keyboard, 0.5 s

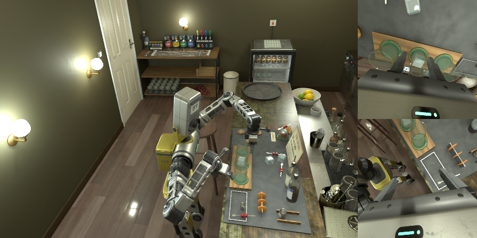R 136 1027 1063, 27 87 41, 84 0 -55, 110. L 354 1103 1342, -1 100 0, -20 0 -98, 54. Base. Camera 1249, -4 54 84, 100 8 0

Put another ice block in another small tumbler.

L> d94 f30 w11 q18 z8
